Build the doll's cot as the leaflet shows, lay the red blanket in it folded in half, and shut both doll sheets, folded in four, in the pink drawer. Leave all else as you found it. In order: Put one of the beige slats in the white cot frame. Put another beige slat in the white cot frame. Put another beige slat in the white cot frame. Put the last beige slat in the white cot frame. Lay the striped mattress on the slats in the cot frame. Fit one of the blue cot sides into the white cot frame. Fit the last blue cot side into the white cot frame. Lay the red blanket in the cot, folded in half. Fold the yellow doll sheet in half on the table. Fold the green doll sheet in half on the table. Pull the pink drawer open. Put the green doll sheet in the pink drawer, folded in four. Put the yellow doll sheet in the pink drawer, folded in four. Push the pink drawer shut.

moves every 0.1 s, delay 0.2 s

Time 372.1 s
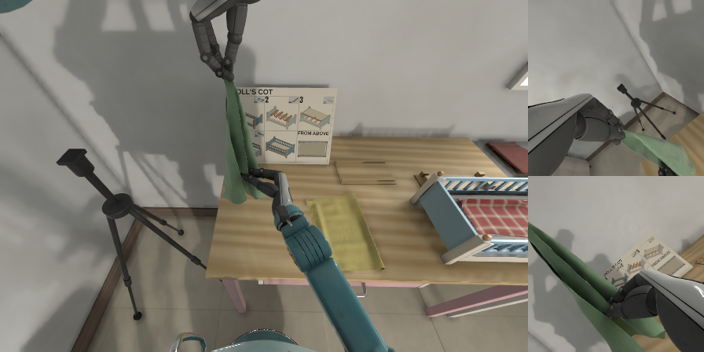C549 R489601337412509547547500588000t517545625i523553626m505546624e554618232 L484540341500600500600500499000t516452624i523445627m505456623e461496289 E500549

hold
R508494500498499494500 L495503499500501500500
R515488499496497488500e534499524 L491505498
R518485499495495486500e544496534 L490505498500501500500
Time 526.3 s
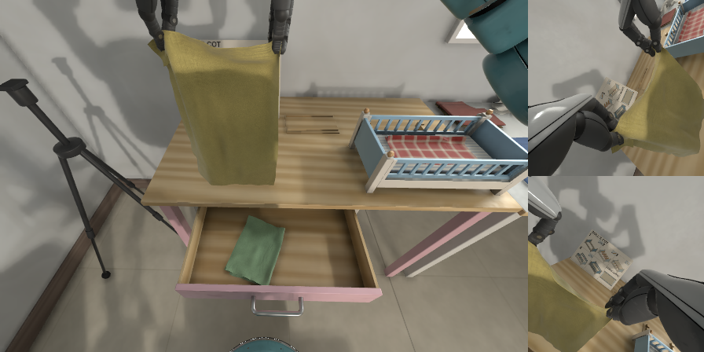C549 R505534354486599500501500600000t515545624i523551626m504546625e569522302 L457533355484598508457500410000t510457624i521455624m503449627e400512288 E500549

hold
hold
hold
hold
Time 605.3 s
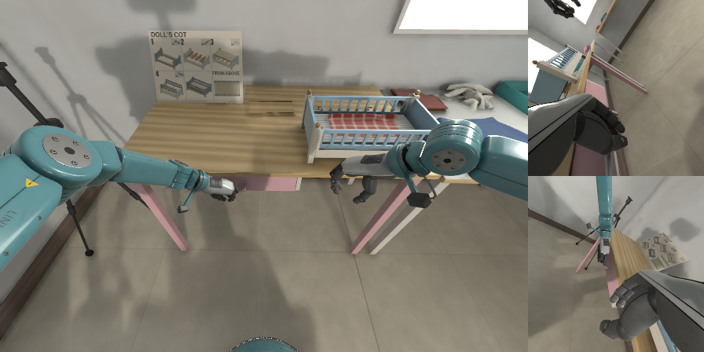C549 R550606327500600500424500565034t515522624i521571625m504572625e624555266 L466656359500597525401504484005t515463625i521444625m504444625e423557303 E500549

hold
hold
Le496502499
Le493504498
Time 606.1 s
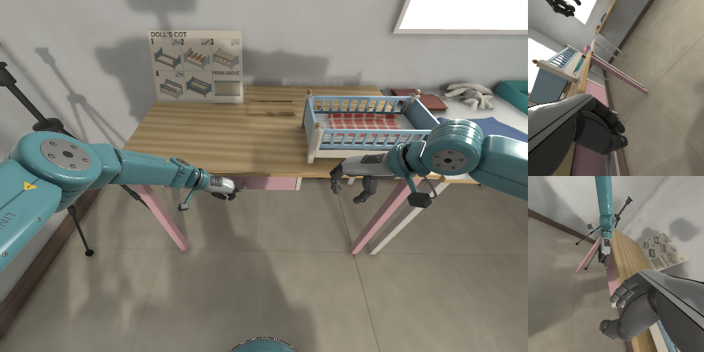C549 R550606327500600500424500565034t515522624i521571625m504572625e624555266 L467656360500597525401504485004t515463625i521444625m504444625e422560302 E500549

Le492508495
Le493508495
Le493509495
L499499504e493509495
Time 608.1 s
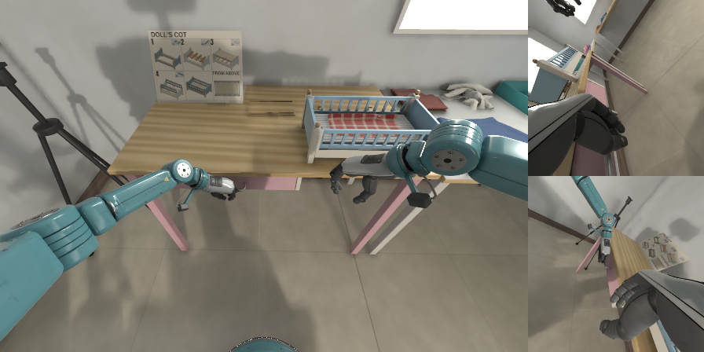C549 R550606327500600500424500565034t515522624i521571625m504572625e624555266 L467656361501597526401505485005t515463625i521444625m504443625e414585288 E500549

Rt500487500i500514500m500513500 L498498486t500513500i500487500m499485500
Rt500483500i500517500m500517500 L498498480t500517500i500483500m499478499
Rt500482500i500517500m500518500 L498498478t501518500i500482500m501482500
Rt500481500i500517500m500518500 L496496479t500519500i500482500m501484500
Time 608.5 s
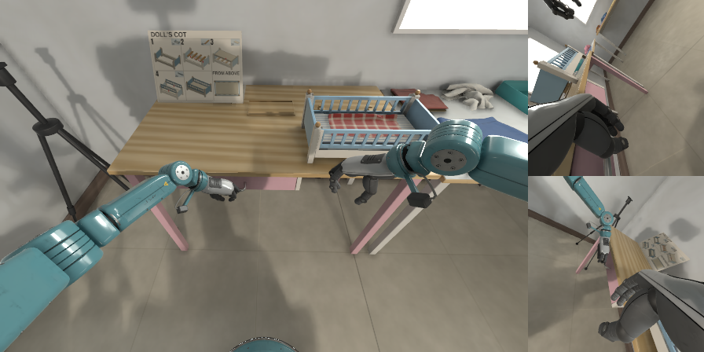C549 R550606327500600500424500565043t515518624i521576625m504576625e624555266 L466656359501597526401505484013t515467624i521440625m503438625e413590283 E500549

Rt500483499i500516499m500517500 L493494481499499500500t500519500i500482500m501486501
Rm500511500 L487489481498496499500t500519500i500482500m500485500
L481484481497492499500t501516500i500483500m500483500
L476480482497491498500t500515499m500485500
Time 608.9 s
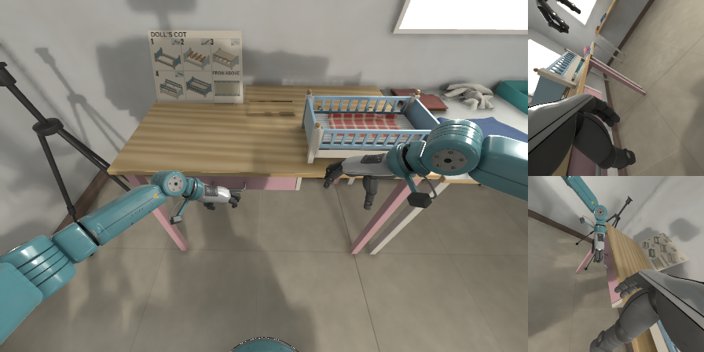C549 R550606327500600500424500565094t515492624i521602625m504601625e624555266 L464654349500597526402505483062t515491625i521415625m504413625e404591277 E500549

L474478483496490498500i500492499
L473478484496490498500i500496499
L474478484497490498500
L474478484497491498500t500501500
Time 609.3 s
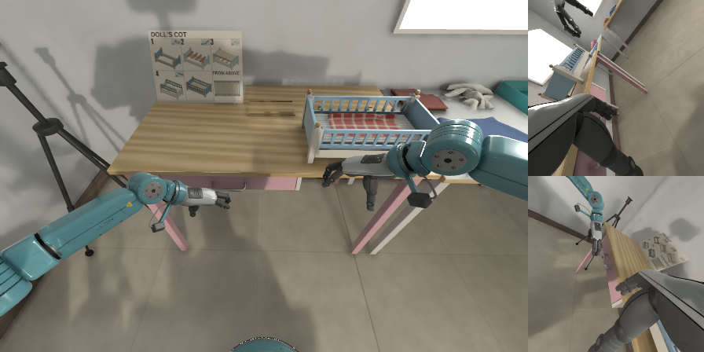C549 R550606327500600500424500565096t515488623i521604625m504606625e624555266 L455646341499598522405506470096t515510624i521397625m504395626e392588269 E500549

L474478484496491498500
L473478485496490498500
L473478484496490498500
L474478484496490498500
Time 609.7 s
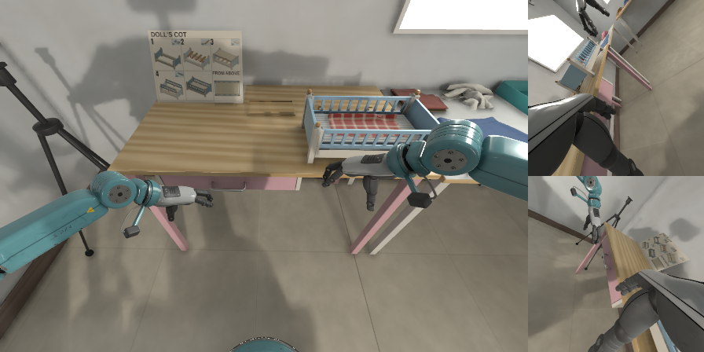C549 R550606327500600500424500565096t515488623i521604625m504606625e624555266 L444636335499599517410507457096t515512623i521394624m504394626e381581260 E500549

L474478484497490499500
L473478485497491499500
L474479485496491498500
L484486490497494498500
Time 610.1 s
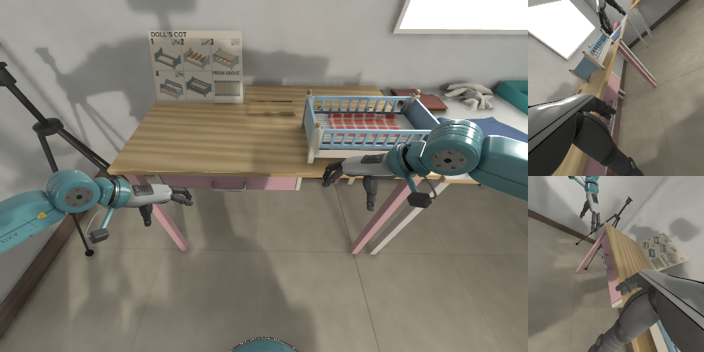C549 R550606327500600500424500565096t515488623i521604625m504606625e624555266 L432627328499599512418506444096t515512623i521394624m504394626e372571252 E500549

L494494496
hold
hold
hold
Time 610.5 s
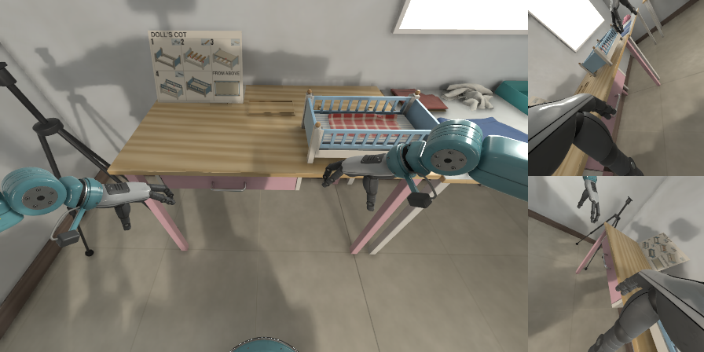C549 R550606327500600500424500565096t515488623i521604625m504606625e624555266 L425621323500600509423506437096t515512623i521394624m504394626e367562246 E500549

hold
hold
hold
hold
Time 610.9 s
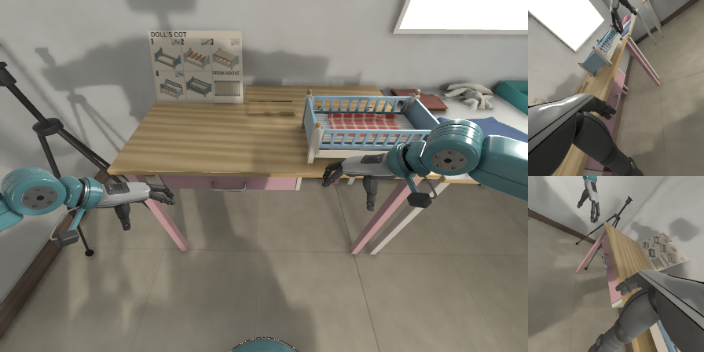C549 R550606327500600500424500565096t515488623i521604625m504606625e624555266 L425621323500600509423506437096t515512623i521394624m504394626e367562246 E500549

hold
hold
hold
hold
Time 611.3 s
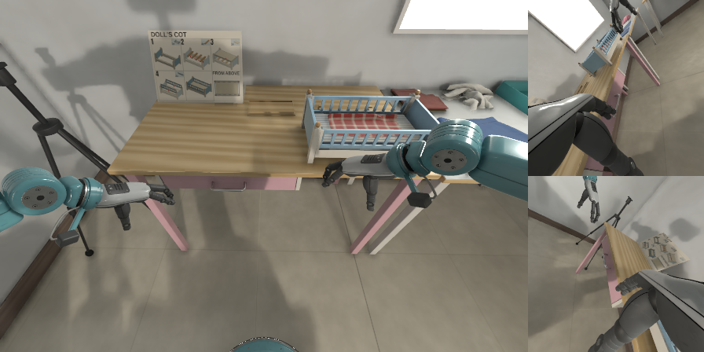C549 R550606327500600500424500565096t515488623i521604625m504606625e624555266 L425621323500600509423506437096t515512623i521394624m504394626e367562246 E500549

done
